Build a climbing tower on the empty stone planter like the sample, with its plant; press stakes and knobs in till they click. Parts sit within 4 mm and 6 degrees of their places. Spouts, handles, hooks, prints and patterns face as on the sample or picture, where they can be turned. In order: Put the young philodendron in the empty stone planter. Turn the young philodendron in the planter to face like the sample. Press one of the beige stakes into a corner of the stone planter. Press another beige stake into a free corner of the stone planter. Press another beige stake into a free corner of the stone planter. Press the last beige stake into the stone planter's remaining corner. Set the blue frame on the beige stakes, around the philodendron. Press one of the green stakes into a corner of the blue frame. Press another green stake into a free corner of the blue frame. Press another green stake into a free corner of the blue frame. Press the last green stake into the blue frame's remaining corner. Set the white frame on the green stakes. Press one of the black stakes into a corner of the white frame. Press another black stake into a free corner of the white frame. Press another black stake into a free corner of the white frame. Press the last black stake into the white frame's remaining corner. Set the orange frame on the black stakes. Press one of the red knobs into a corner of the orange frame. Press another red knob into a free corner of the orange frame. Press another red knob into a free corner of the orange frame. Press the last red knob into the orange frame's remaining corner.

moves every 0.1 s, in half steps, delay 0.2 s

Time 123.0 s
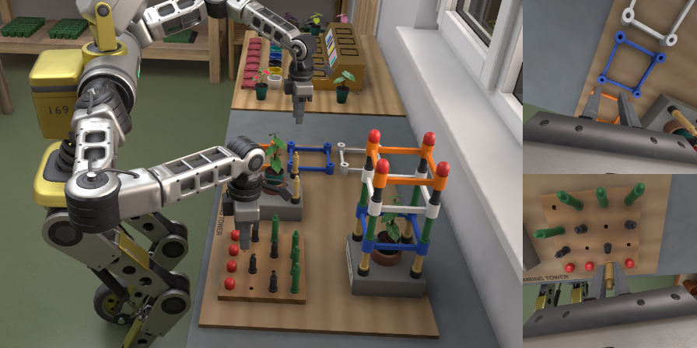C534 R494685464500600499513499401014e435628421 L530680591500600500515500401030e471605629

R448500597502466501500
R463502600502466501500
R479508604501466503500
R514508601502466501500
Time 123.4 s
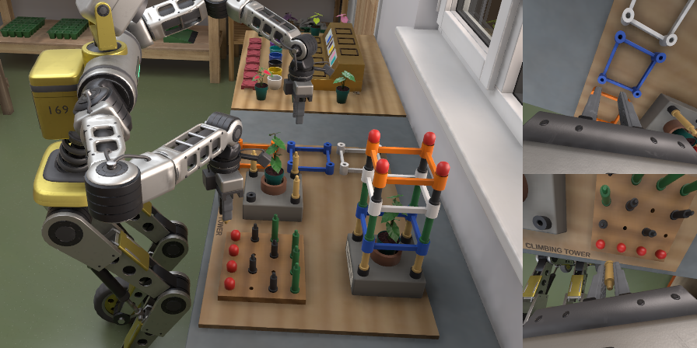C534 R482683485501600499538499407014e443624423 L530680591500600500515500401030e471605629

R541506597502468501500
R559504584502472501500e591474577
R564504568503478499500e568478570
R556502549501486498500e544488549
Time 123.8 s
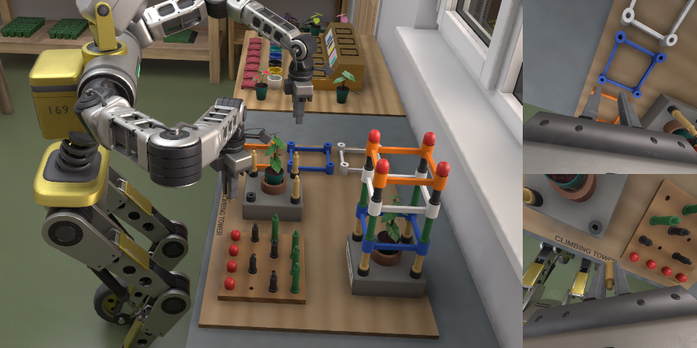C534 R487685506499600499559500420014e466616436 L530680591500600500515500401030e471605629

R539502529501490498500
R522502514
hold
hold
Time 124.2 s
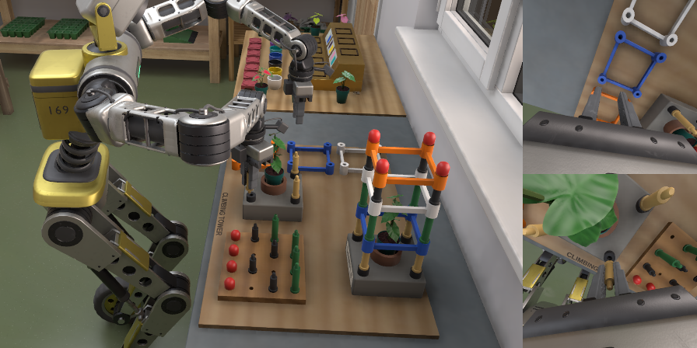C534 R497685515500600500568500426014e477613448 L530680591500600500515500401030e471605629

R500498500
R500500500
R500508500
R500516500
R502516501
R500516500
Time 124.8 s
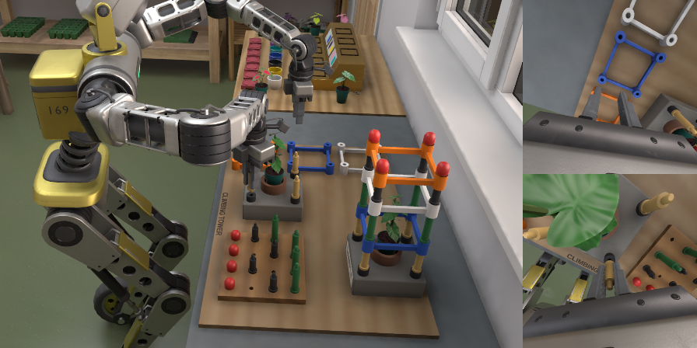C534 R497686515500600500568500426014e478614448 L530680591500600500515500401030e471605629

R500522500
R500526500
R500526500
R500532500
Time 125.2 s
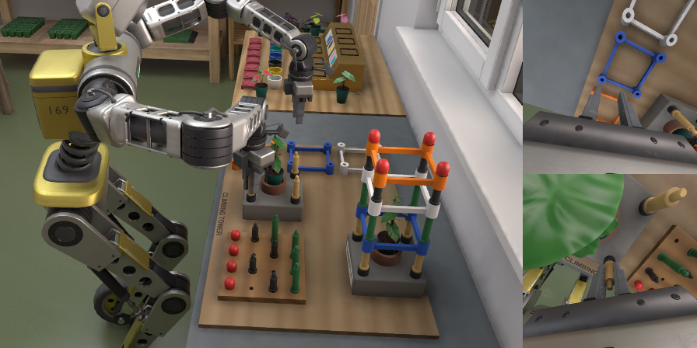C534 R497690516500600500568500426014e479616449 L530680591500600500515500401030e471605629

R500534500
hold
hold
hold
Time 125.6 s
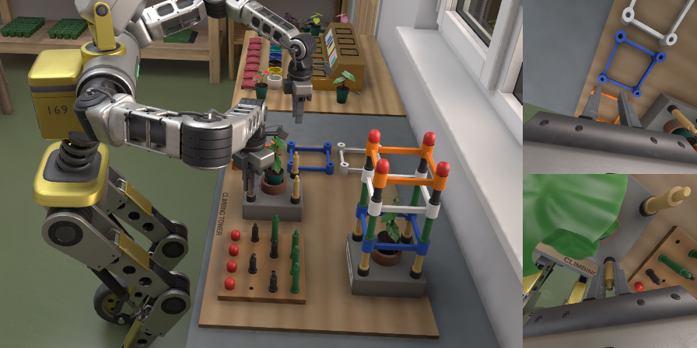C534 R497690516501600500568499426014e479616449 L529680591500600500515500401030e471605629

R498516499 L506506501501502494500
R500504500500500500500 L512514504503504486500
R500500500 L513520505502506479500
R500500500500500500516 L515522505501506471500
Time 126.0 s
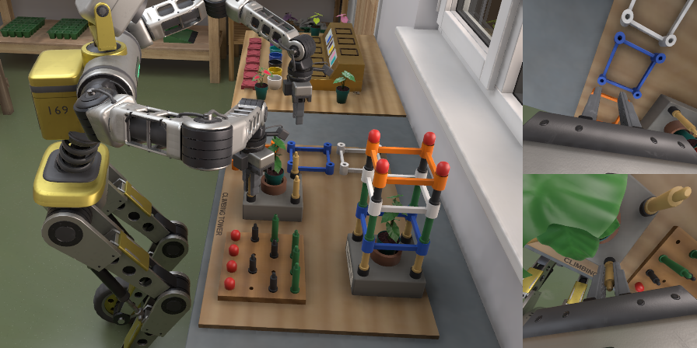C534 R497691516501600500567500426014e479616449 L530681591504600500514500401030e471605629

L516526508501508467500
R500496500 L517526506502508465500e490506529
R500480500 L515526505502508465500e493520532
R500460500 L515528505501508467500e494526529
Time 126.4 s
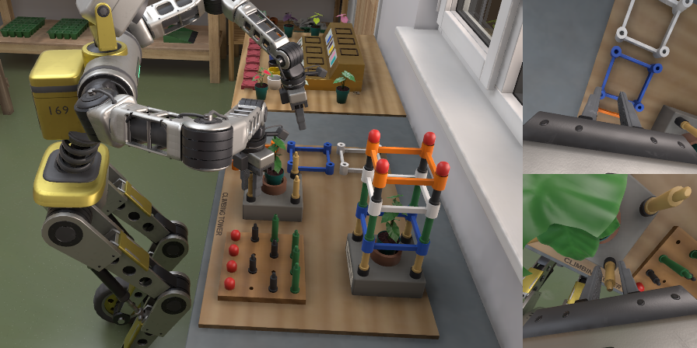C534 R497690516501600501567500426030e478616448 L534686593525597501508499400030e469604633

R502436496500502500500 L515526505503510468500e494528526
R505420487499506502500 L517526506504510466500e493534528
R513430466499514502500 L516524504501508467500e494546529
R521452446500522500500 L514520503502508470500e492548529
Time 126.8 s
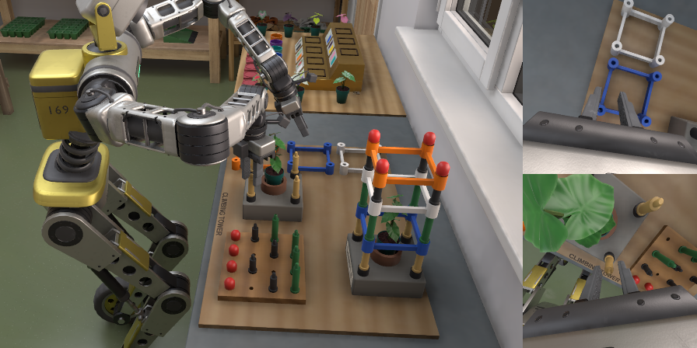C534 R498680515501600501567500425030e477613447 L537692594549587500501499400030e467609640

R527478429500528500500 L512516504503506477500e495540520
R530498419499532502500 L508510502502504483500
R534508416499534502500 L504504500500502491500
R531512417499534502500
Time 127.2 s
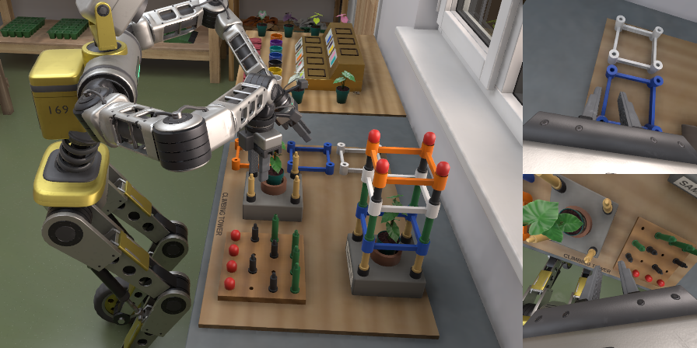C534 R502671502501600501552500415030e469611440 L540696595565576498496500400030e466618645

R529512421499532502500
R528510427498528499500
R521506446498522499500e477504484
R514504464500516500500
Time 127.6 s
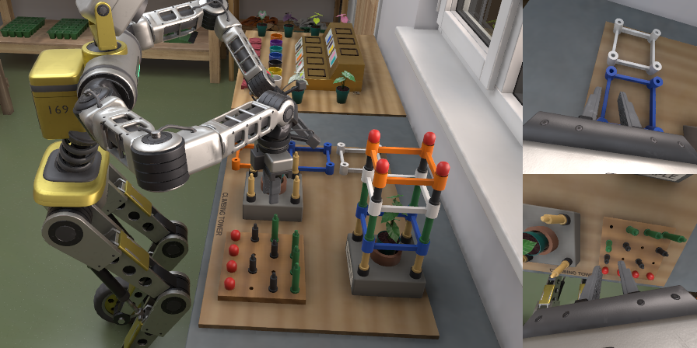C534 R509673484499600501530501405030e461615432 L540696594567574497496500400030e466620646

R507502481
hold
R500500500498500499500
hold
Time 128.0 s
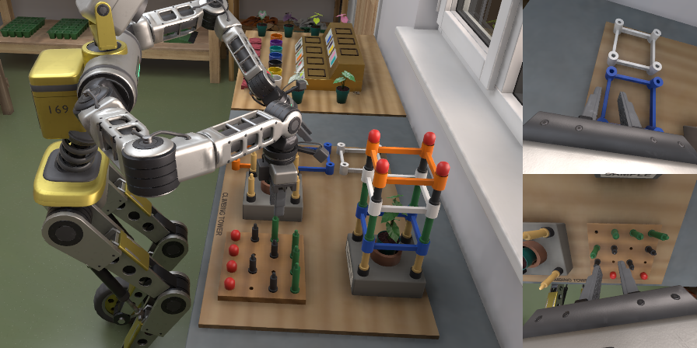C534 R511674477500600501520501402030e457617430 L540696595567574497496500400030e466620646

hold
L497514501
L494530504
L494538504
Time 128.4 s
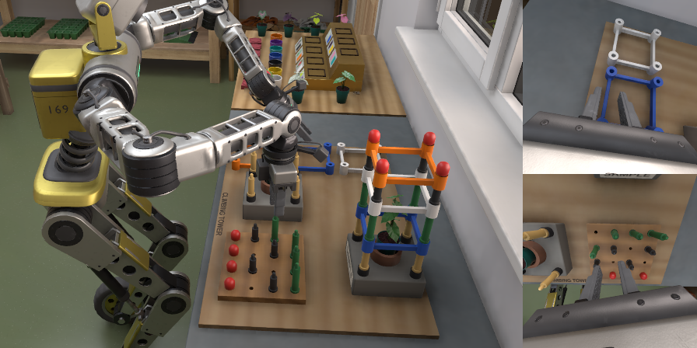C534 R511674478500600500520500402030e457617430 L540696595567574497496500400030e466620646

L496536503498498499500
L497532501
L498526499
L500514500
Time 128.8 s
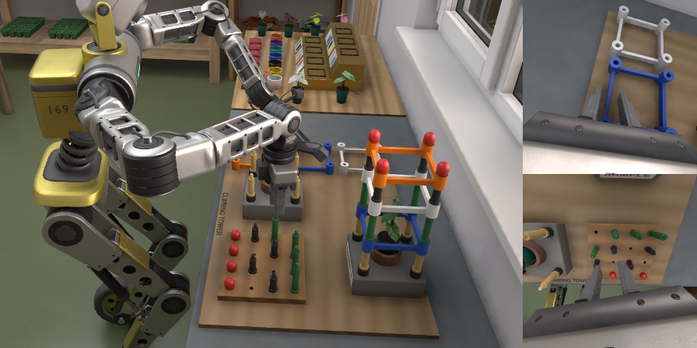C534 R511674478500600500520500402030e457616430 L539704595567574497496500400030e466625646

hold
hold
L500500500500500500470
hold
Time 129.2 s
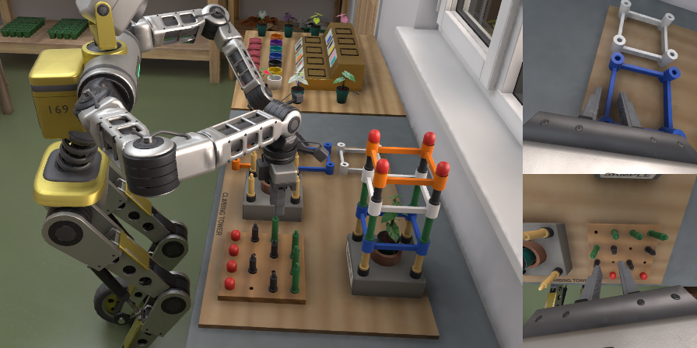C534 R511674478500600500520500402030e457616430 L539707595567574497496500400030e466627646

hold
hold
L500498500
L500480500
L500458500
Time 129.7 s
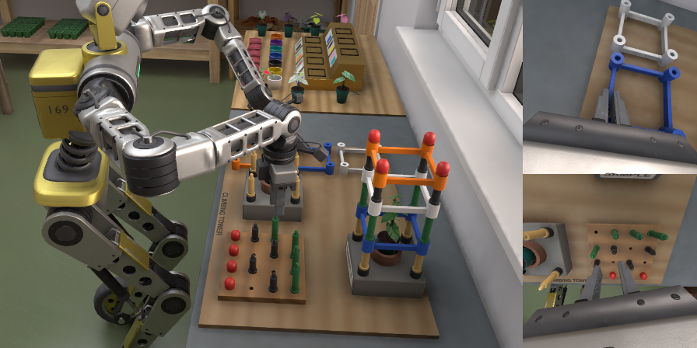C534 R511674478500600500520500402030e457616430 L539707595567574497496500400007e466627646

L500432500
L498414499
L496402496e483430507
L491398491
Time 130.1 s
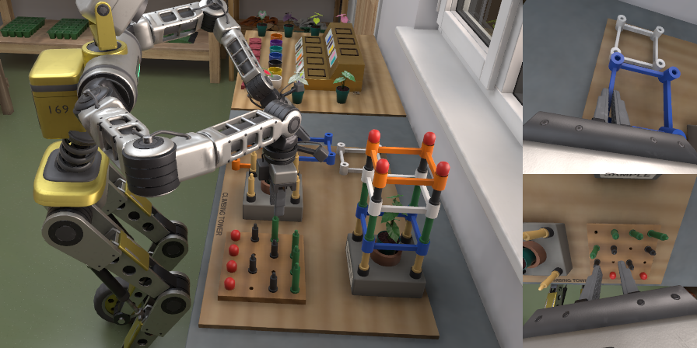C534 R512674478500600500520500402030e457616430 L539696595567574497496500400007e465622647

L480400481
L470406471
L460414460
L454422450
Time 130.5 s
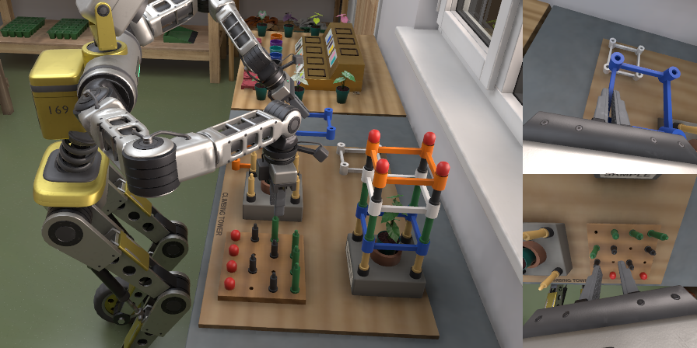C534 R511674478500600500520500402030e457617430 L535674592567574497496500400007e461607648

L450434439
L448442431
L449450423e507454450
L455456417500502500500
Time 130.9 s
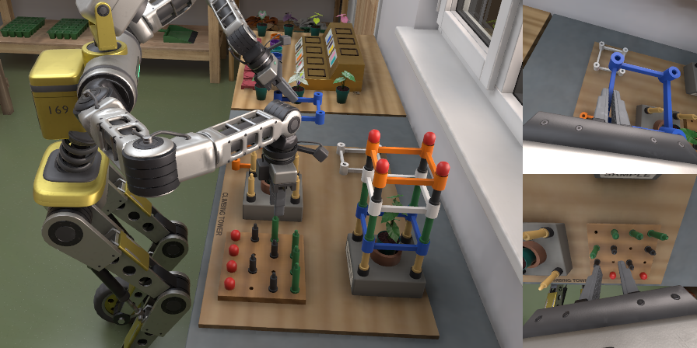C534 R511674478500600500520500402030e457617430 L525658580567574497496500400007e459597645

L461466409
L467476405
L475494404
L479518409
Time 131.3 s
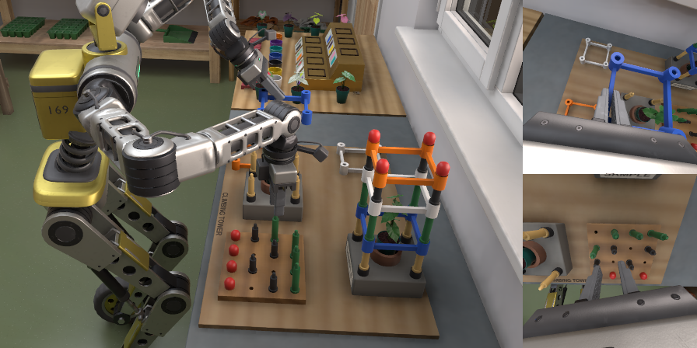C534 R511674478500600500520500402030e458617430 L515649562567574497496500400007e461588633

L486552430
L493576456
L497584480
L499578493e521534477
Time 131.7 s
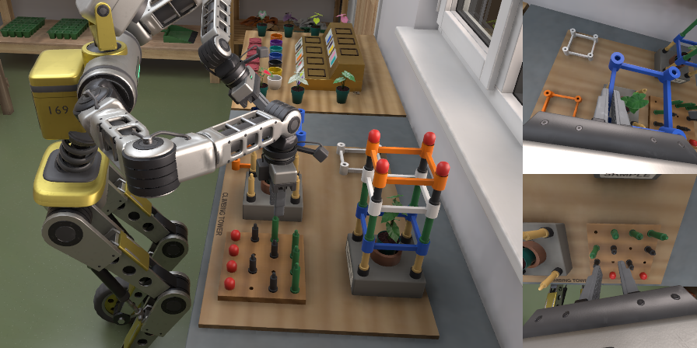C534 R511674478500600500520500402030e458617430 L511656544567574497496500400007e467589615

L500562500e514526485
L499542502
L498522499
L500506500
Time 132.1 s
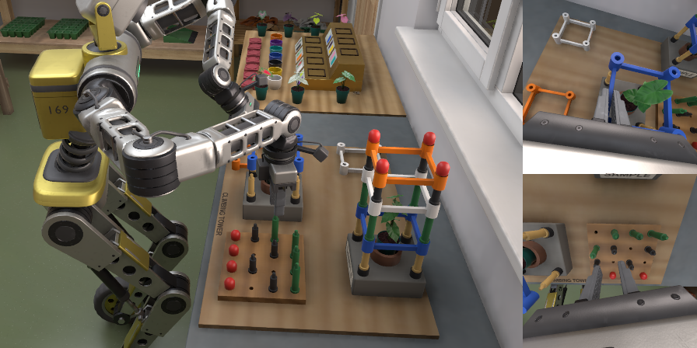C534 R512674478500600500520500402030e457617430 L511671543567574497496500400007e472596608

hold
hold
L499506502
L498514504500498500500
L498518504
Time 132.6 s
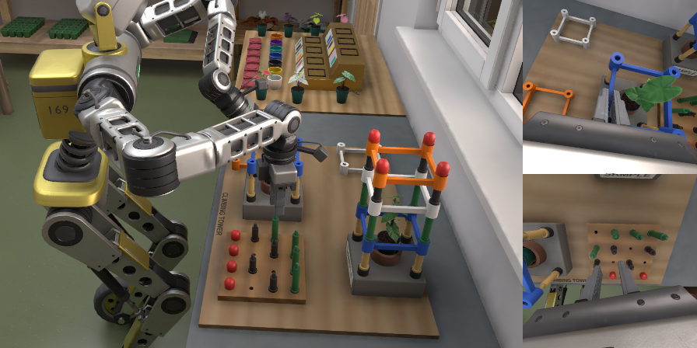C534 R511674478500600500520500402030e457617430 L511673543567574497496500400007e473598608

L500516500
L498516499
L500514500
hold
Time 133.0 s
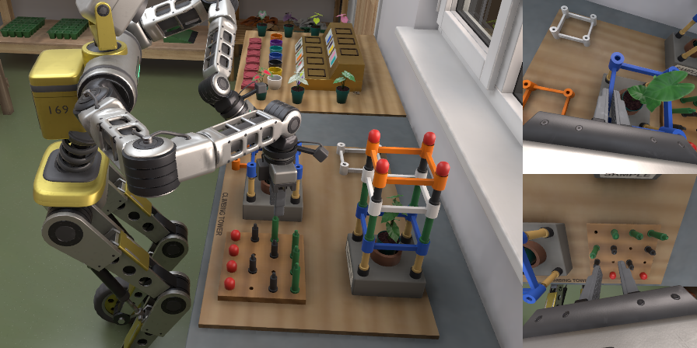C534 R511674478500600500520500402030e457617430 L511676543567574497496500400007e474600607

hold
hold
R502512514 L500502500500500500523
R502524528500498500500
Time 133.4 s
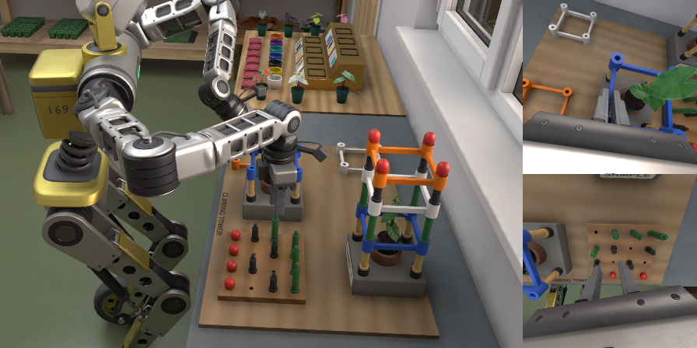C534 R511674478500600500520500402030e457617430 L511678543567574498496500400007e474600607

R502544541
R502562546 L500494500
R501578534 L500476500
R501584516e521516513 L501458503
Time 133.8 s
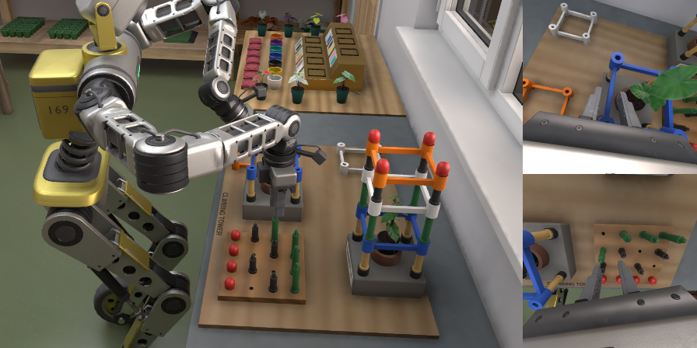C534 R512681484500600500521500402030e461617432 L511678543567574498496500400030e474601607

R500574504e515516510 L508446515
R500558500e512514508 L517444533
R500542500 L530466560
R500530500 L541492583
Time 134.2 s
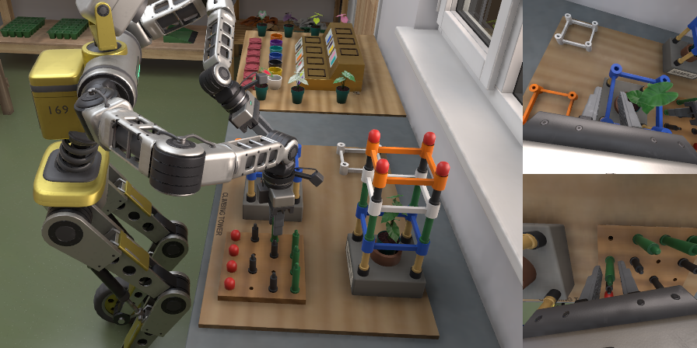C534 R512698488500600500521500402030e467620436 L512668546567574498496500400030e472596610

R500516500 L546512595
R500506500500498500500 L548524596
R500500500 L546532595
L544534594
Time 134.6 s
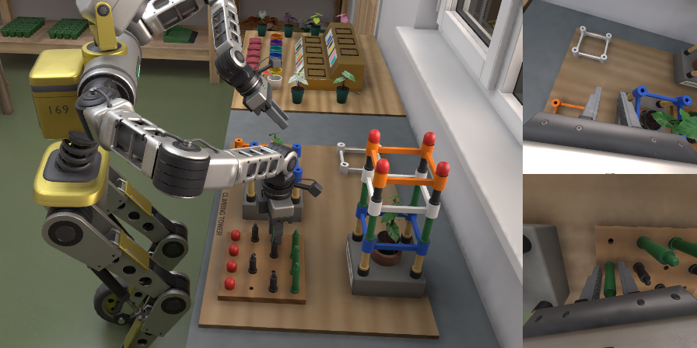C534 R512703488500600500521500402030e468622437 L521667564567574497496500400030e468595626

L543532591e478522556
L541530583e479518545
L532524565
L520516544
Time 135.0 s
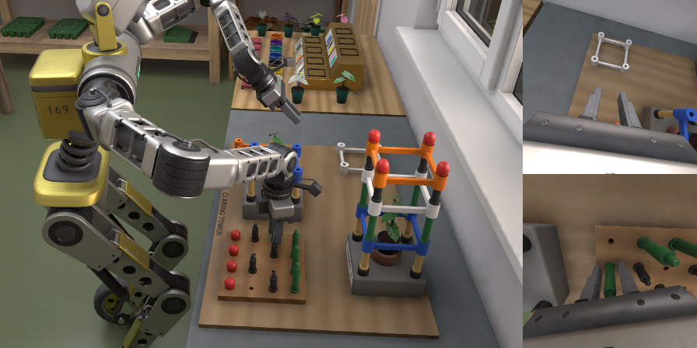C534 R512703488500600500522500402030e468622437 L531674584567574497496500400030e464601641

L510508521
L504502506
hold
hold
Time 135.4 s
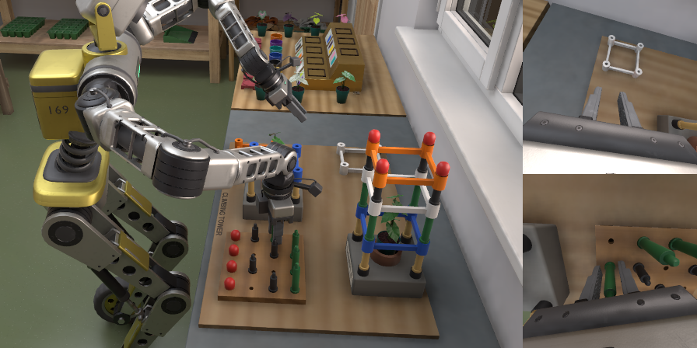C534 R512703488500600500522500402030e468622437 L535677592567574497496500400030e461603646

R500500500500500500470
hold
hold
hold
R500498500
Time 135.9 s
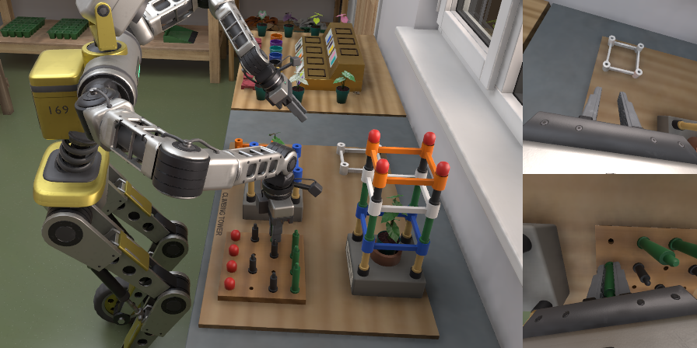C534 R512703488500600500522500402014e468622437 L535677592567574498496500400030e461603646

R500482500
R500464500
R499450502
R501442503
R504428506
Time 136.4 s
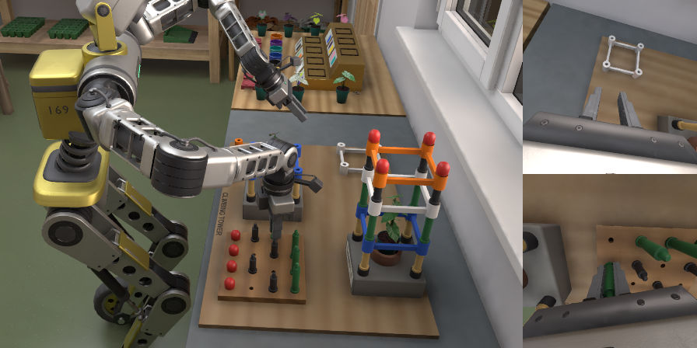C534 R512699488500600500522500402014e467621436 L535677592567574498496500400030e461603646

R504416511
R505408521e505462512
R511408532
R519416546
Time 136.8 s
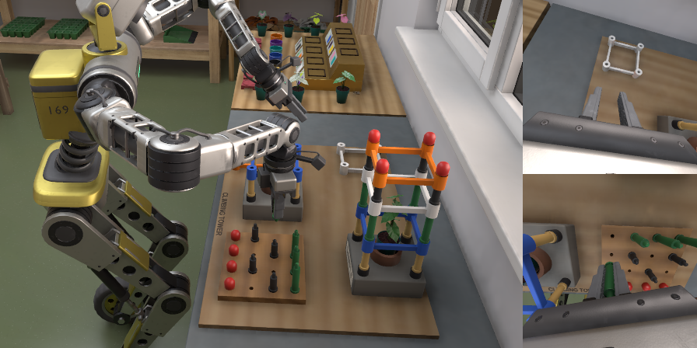C534 R513684489500600500522500402014e466617435 L535677592567574498496500400030e461603646

R528430559
R535450572
R541470583
R542490589
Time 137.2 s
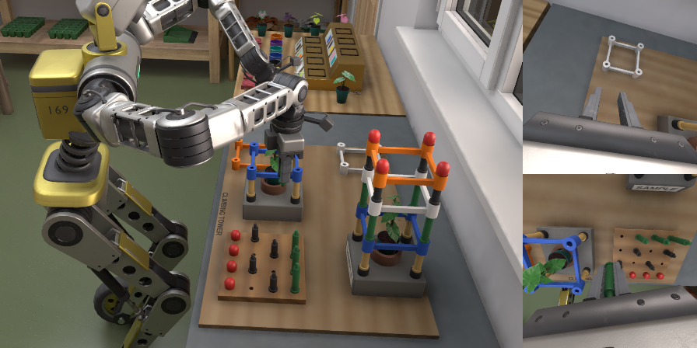C534 R517665499500600500522500402014e471609443 L535677592567574498496500400030e461603646

R542504591e548488583
R533512593e540492581
R519514595
R506512590
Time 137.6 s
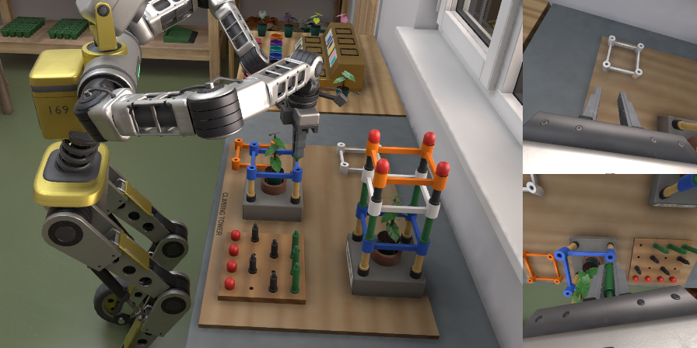C534 R526662518499600500522500402014e483605460 L535677592567574498496500400030e461603646

R495510580
R490508560503502499500
R491504540
R495500520
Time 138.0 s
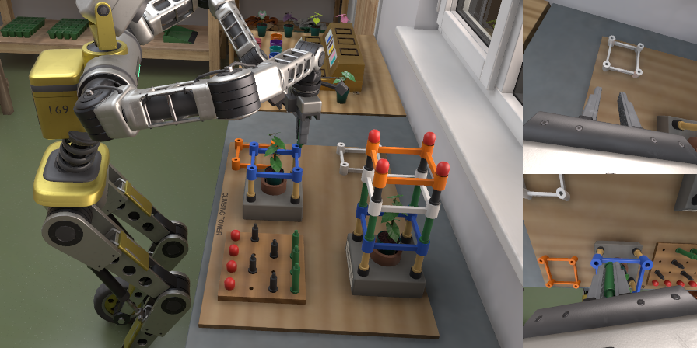C534 R528665537500600500522500402014e490605476 L535677592567574498496500400030e461603646

hold
hold
hold
R501510498
